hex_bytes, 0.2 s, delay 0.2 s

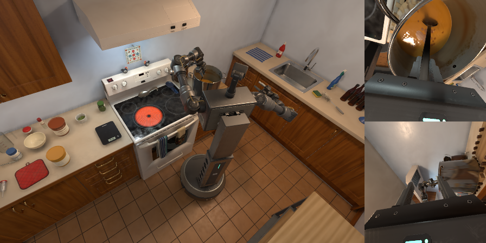R 835 1128 1434, -78 -32 54, -22 95 24, 60. L 285 1085 1487, 38 92 13, 56 -34 75, 21. Base. Camera 2302, 6 78 63, 100 -7 0

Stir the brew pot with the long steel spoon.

8008008008008008007466A17A481086E67C7BDFFF800800800
